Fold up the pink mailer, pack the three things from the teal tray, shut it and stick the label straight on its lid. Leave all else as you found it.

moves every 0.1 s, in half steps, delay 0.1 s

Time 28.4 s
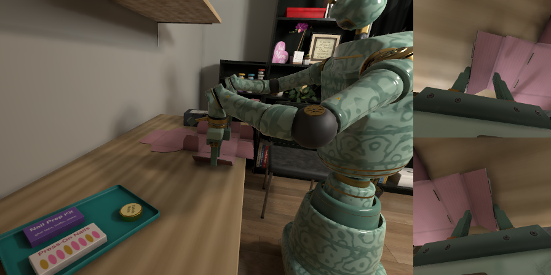C520 R534582529498600492521508597050e599533567 L512584421502600509521491597050e559534363

R497486476 L508472535
R496486470 L509476537
R493486466500500500484 L508484535500500500484
R495496473498500501500 L508498528502500499500
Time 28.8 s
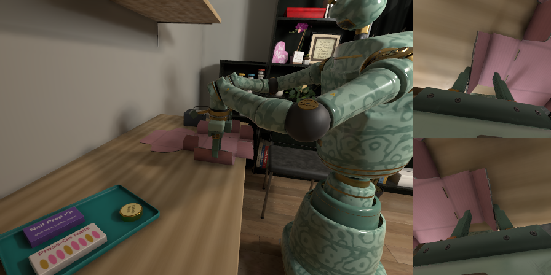C520 R534579524498600492521509597050e597531565 L513579428502600509521491597050e557532366

R498512485496500500466 L504512514503500498473
R501532506497500499500e510524494 L500532493502500499500
R505548523502500499500 L497546476498500501500e519530493
R506544517504500500500 L498544482497500502500
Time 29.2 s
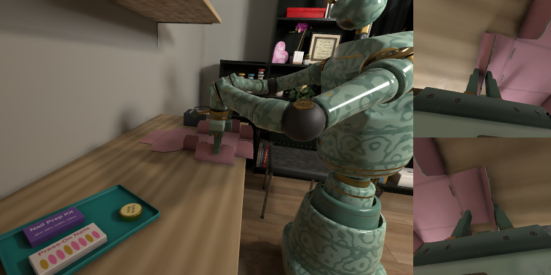C520 R533582521498600490521510597039e596534563 L514581431502600510521490597016e557533368

R503530505504500500484 L501534494496500500484
R501514497 L501516502
L501504506
R499500491501500502500 L502500508
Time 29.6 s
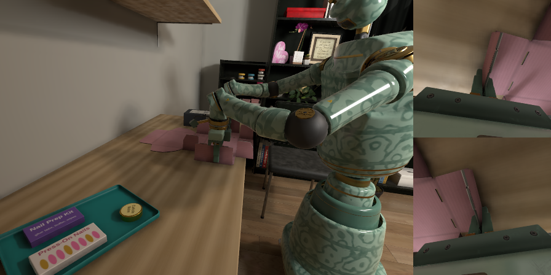C520 R533588523499600493521507598003e597537562 L513588429502600507521493598002e558537369

R498492489503500501500 L504492510500500500500
R499482487 L503482512498500501500
R498472485500498500500 L504474514
R497466480500498500500 L507466519500500500500
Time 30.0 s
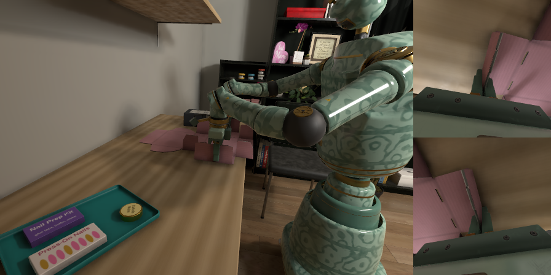C520 R533587523499600496521504598003e596535562 L513586429501600504521496598002e557536369

R496462474500500500500 L507462526500500500500
R495460465500500500500 L509460534500502500500
R493458458500498500500 L511458540500502500500
R491464451500498500500 L512464549500500500500
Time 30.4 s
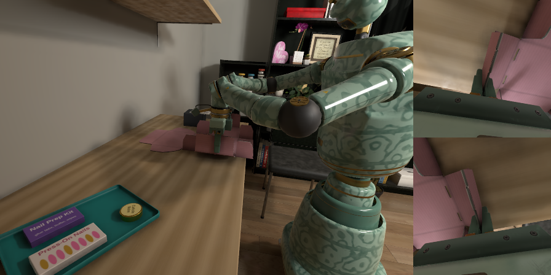C520 R533579520500600501521499598003e592530561 L514578431500600499521501598002e554530372

R491472447501500502500 L511472552500500500500
R491482447503500501500 L511482552498502501500
R491490454 L509492546
R496500474 L507500526503500501500
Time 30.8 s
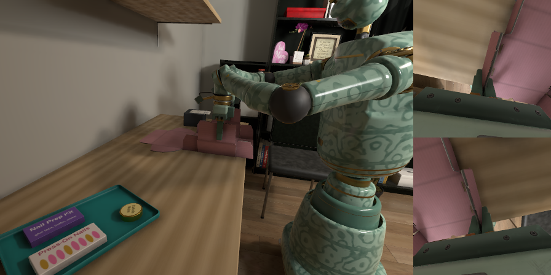C520 R531570511501600505521495598003e585523554 L516570440499600495521505598002e550524379

R502506499497498502540 L499506503504500500540
R506510525494500501540 L494512475507500500540
R510510543490500504540 L492512456509500499540
R512490549493500504529e531508539 L490492450506500499540
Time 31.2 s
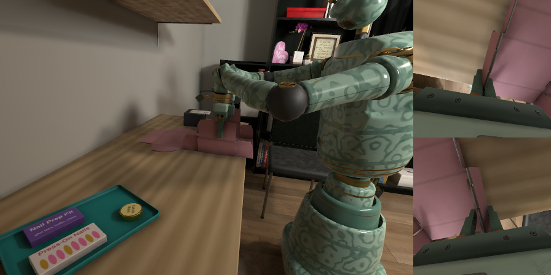C520 R531571511501600503521497598041e585524555 L516570441500600497521503598002e550525379

R511468545498500501500e522490531 L492466456503500501540
R507428526e504456521 L495426473500500500540
R509398504500500500475 L499400494500504500535
R539424471502500508500 L506426525500524500500
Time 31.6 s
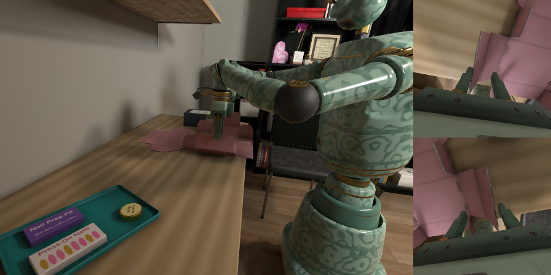C520 R532563519500600500521500598070e590521562 L514563432500600500521500598050e551521371

R570474443504500514500 L512470549499544498500e488496545
R579508430505500520500 L512494561499554498500
R572526430506500525500e504520500 L510498562500558500500
R549548439507500531500e501546490 L512496561500558500500
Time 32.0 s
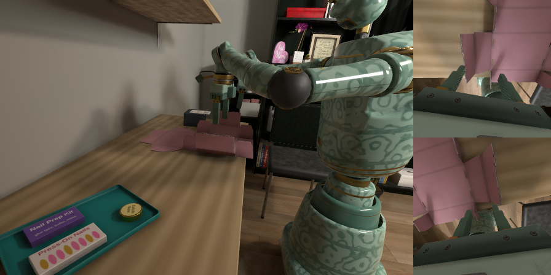C520 R545555509489599503521500598045e591514566 L516553441501600500548500588075e548516379

R524562455508500535500 L513496560500556500500
R510550470505500527500 L512502558500556500500
R506528482501500516500 L510508555501556502500
R503512493500500507500 L510522550503556501500
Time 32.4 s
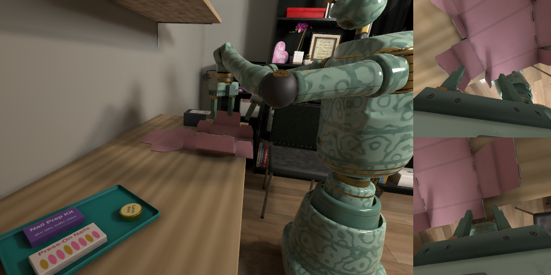C520 R551566499466594508521499598045e591524563 L518553454501600500581500559075e547518391

L510540548502556499500
R502500499 L509562541500556500500
L508580535500556500500
L507586531501556502500
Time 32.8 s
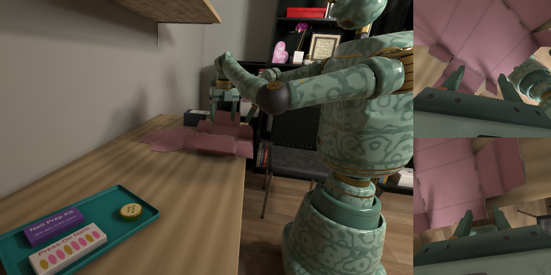C520 R552567498463593508521500598045e592526563 L520561465501600500598499519075e550527402

R500500500 L508588528501554502500
L505594520501538502500
L503594512501518502500
L502572503501506502500
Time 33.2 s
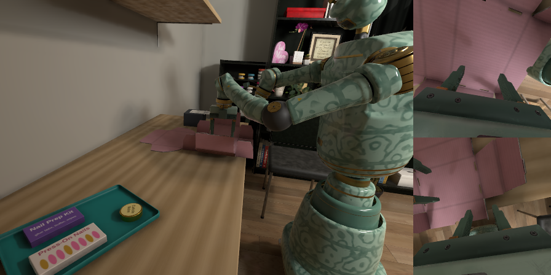C520 R552567498464593508521500598045e592526562 L521581471501600500598499482075e557541410

L502544499
L501524497
L501524497499500498500
hold
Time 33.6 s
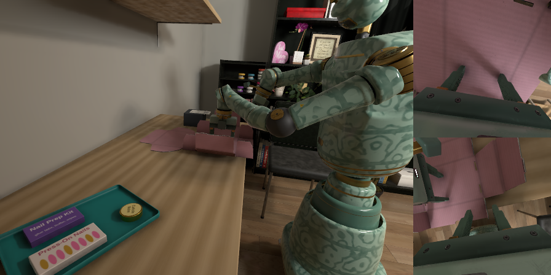C520 R552567498463593508521500598045e592526562 L521590472500600501598500479075e560545411

hold
hold
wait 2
R494500501
hold
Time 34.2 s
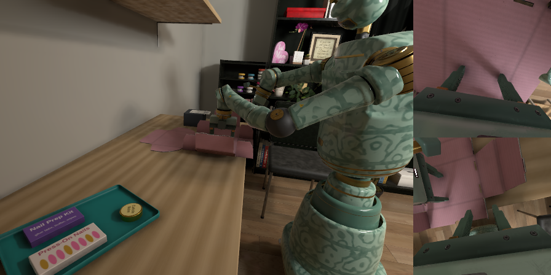C520 R552567498463593508521500598045e592526562 L521590472500600500598500479075e560545411

hold
R498500501
hold
R498506501502500503491
R502526503504500518500
R508548505505500532500
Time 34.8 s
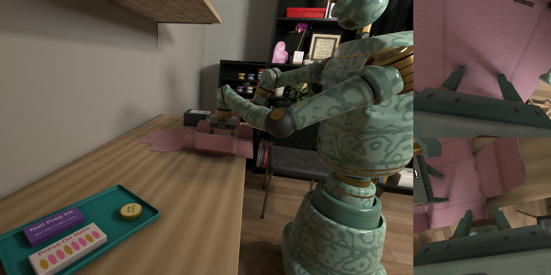C520 R552567498462592509521500598038e592527562 L521590472500600500598500479075e560545411

R512558504507500538500
R513554502509500537464
R507532500505500523500
hold
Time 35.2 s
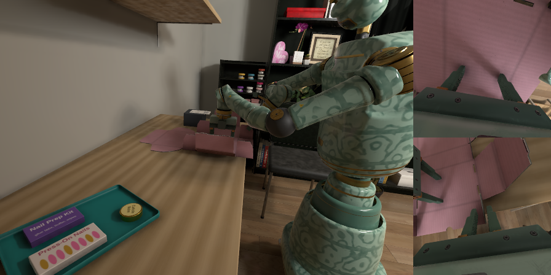C520 R554579499440579513521500598006e600539563 L521590472500600500598500479075e560545411

R499508503502500499500
R499506503502500496500
R491502505498500482500
R483496506493500466500
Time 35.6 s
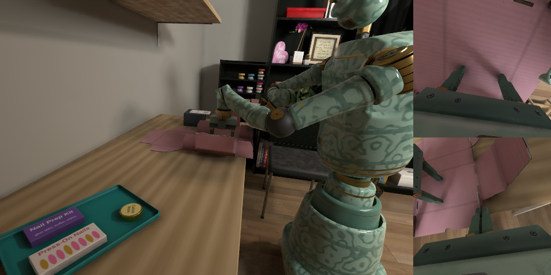C520 R554579499437577513521500598002e600540563 L521590472500600501598500479075e560545411

R473492510491500454500
R465492512490500450500
R458494512491500447500
R453498512490500442500
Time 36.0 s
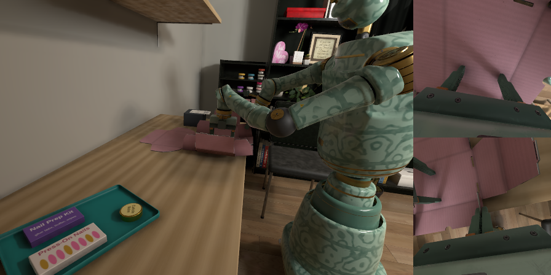C520 R551577499465593507520500598003e595532563 L521589472500600501598500479075e560545411

R452504513488502442500
R453510512488502442500
R458518512488500446500
R461522510488500451500
